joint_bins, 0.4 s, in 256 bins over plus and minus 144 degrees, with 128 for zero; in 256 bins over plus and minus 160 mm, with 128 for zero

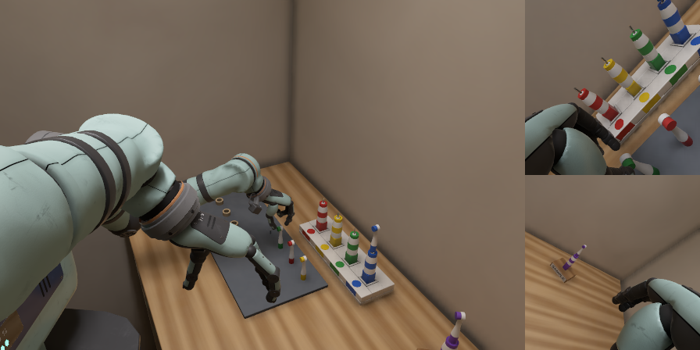R joints 135 39 -89 121 -116 93 -98, 342 33 1205, 0 0 -100, 100 0 0, 81, tips 13 -10 103, 18 89 104, 3 90 105. L joints -4 33 26 108 52 -90 44, 371 534 891, 0 0 -100, -86 -51 0, 12, tips 13 -22 104, 13 -57 105, 5 -37 62. Torso joints 314. Base. Camera 423 -310 1586, -10 84 -54, 99 10 -2

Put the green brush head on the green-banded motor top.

128 128 128 128 128 128 128 255 128 128 128 128 128 128 128 128 128 128 128 128 127 127 129 127 10 127 125 128 128 133 128 128 128 128 128 128 128 128
